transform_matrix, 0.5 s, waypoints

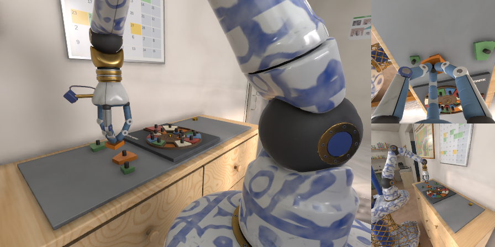R 489 41 91, 1 1 -100, 71 -71 0, 7, tips 0 -11 146, 10 6 146, -10 6 147. Base. Camera 25 283 266, 63 -73 -27, -76 -65 2
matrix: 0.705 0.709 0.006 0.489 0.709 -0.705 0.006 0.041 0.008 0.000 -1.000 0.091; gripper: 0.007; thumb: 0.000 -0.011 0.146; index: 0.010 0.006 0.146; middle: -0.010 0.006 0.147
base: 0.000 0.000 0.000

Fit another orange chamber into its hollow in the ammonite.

matrix: 0.304 0.953 0.001 0.451 0.953 -0.304 0.004 -0.097 0.004 0.000 -1.000 0.089; gripper: 0.000; thumb: 0.000 -0.002 0.142; index: 0.000 0.000 0.140; middle: 0.001 -0.001 0.141
